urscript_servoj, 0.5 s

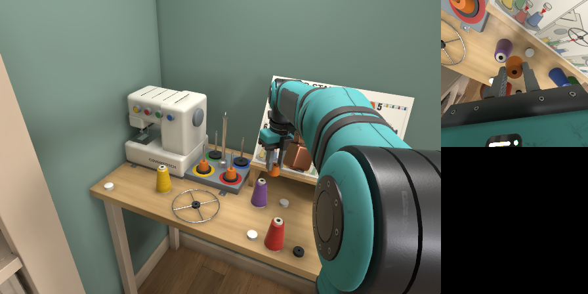R joints 70 3 101 0 76 154, 271 -586 155, 0 1 -100, -70 -71 0, 30. Base. Camera 164 133 632, 32 -80 -51, -92 -39 4
servoj([1.2272, 0.0571, 1.7603, -0.0003, 1.3306, 2.6902])
rq_move(186)
set_base([0.000, 0.000, 0.0000])

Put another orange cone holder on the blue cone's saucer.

servoj([1.1536, 0.2257, 1.4014, 0.0008, 1.5094, 2.7722])
rq_move(200)
